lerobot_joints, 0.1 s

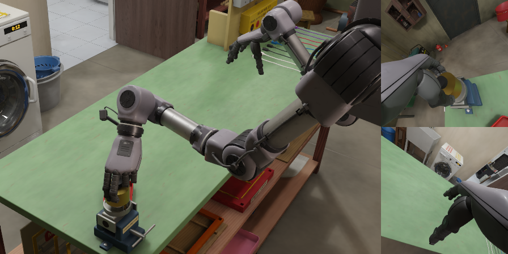R joints 17 1 113 1 -92 1, 530 -276 287, 0 0 -100, 100 0 0, 96, tips 15 -12 123, 26 105 124, 5 106 125, -16 106 122, -40 102 103. L joints 27 -6 66 -39 -110 112, 498 326 167, 0 0 -100, 45 -89 0, 54, tips 16 -12 124, 24 -82 125, 5 -82 125, -12 -43 56, -28 -40 51. Torso joints 658. Base. Camera -201 990 987, 50 -67 -55, -78 -62 6
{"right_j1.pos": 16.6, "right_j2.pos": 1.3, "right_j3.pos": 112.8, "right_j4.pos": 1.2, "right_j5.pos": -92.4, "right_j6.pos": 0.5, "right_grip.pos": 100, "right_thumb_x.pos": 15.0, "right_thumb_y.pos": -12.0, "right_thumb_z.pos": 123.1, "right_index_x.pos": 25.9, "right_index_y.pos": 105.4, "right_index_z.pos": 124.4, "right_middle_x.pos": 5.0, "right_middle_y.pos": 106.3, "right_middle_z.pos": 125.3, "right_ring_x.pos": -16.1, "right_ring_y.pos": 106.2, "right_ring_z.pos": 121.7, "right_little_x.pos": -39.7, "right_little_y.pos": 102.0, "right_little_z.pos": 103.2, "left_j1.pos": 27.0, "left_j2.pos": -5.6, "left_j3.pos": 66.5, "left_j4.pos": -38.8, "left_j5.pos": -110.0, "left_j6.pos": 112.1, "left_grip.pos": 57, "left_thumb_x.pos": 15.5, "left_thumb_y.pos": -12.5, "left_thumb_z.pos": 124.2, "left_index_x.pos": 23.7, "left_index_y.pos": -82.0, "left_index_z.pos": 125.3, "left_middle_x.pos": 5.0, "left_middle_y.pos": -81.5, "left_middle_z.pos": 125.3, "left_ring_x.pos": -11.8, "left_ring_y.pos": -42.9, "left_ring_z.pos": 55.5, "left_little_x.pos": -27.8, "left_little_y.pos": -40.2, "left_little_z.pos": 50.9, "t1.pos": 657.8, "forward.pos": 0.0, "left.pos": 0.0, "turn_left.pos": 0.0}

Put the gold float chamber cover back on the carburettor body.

{"right_j1.pos": 16.6, "right_j2.pos": 1.3, "right_j3.pos": 112.8, "right_j4.pos": 1.2, "right_j5.pos": -92.4, "right_j6.pos": 0.5, "right_grip.pos": 100, "right_thumb_x.pos": 15.0, "right_thumb_y.pos": -12.0, "right_thumb_z.pos": 123.1, "right_index_x.pos": 25.9, "right_index_y.pos": 105.4, "right_index_z.pos": 124.4, "right_middle_x.pos": 5.0, "right_middle_y.pos": 106.3, "right_middle_z.pos": 125.3, "right_ring_x.pos": -16.1, "right_ring_y.pos": 106.2, "right_ring_z.pos": 121.8, "right_little_x.pos": -39.7, "right_little_y.pos": 102.0, "right_little_z.pos": 103.2, "left_j1.pos": 26.8, "left_j2.pos": -5.6, "left_j3.pos": 66.0, "left_j4.pos": -38.7, "left_j5.pos": -109.6, "left_j6.pos": 112.5, "left_grip.pos": 41, "left_thumb_x.pos": 17.3, "left_thumb_y.pos": -37.6, "left_thumb_z.pos": 119.4, "left_index_x.pos": 22.7, "left_index_y.pos": -68.6, "left_index_z.pos": 124.5, "left_middle_x.pos": 5.0, "left_middle_y.pos": -68.1, "left_middle_z.pos": 122.5, "left_ring_x.pos": -11.7, "left_ring_y.pos": -43.0, "left_ring_z.pos": 55.4, "left_little_x.pos": -27.6, "left_little_y.pos": -40.3, "left_little_z.pos": 50.9, "t1.pos": 657.8, "forward.pos": 0.0, "left.pos": 0.1, "turn_left.pos": 0.0}
